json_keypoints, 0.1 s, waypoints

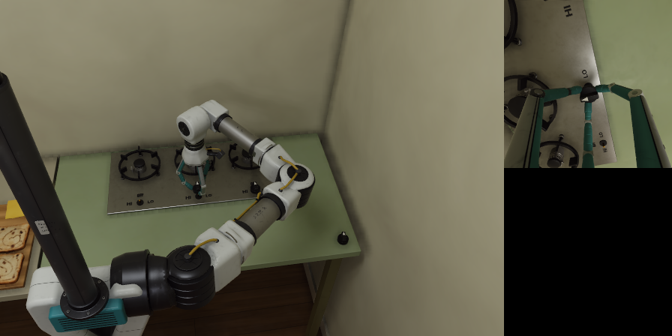R 544 -239 55, -1 1 -100, -72 69 2, 28, tips 0 -20 198, 19 11 199, -17 10 199. Base. Camera -444 -243 1227, 66 -12 -74, -15 -99 3
{"arm": {"points": [545.9, -240.5, 174.7, 562.0, -255.7, 54.3, 526.9, -222.3, 55.2], "thumb": [0.0, -19.7, 198.1], "index": [19.2, 11.1, 199.0], "middle": [-17.1, 10.3, 198.7]}, "base": [0.0, 0.0, 0.000]}

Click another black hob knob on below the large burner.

{"arm": {"points": [546.4, -240.2, 166.2, 557.2, -250.2, 45.9, 533.0, -227.4, 46.4], "thumb": [0.0, -6.3, 194.2], "index": [-3.2, -2.2, 190.0], "middle": [3.8, 1.3, 190.7]}, "base": [0.0, 0.1, 0.000]}
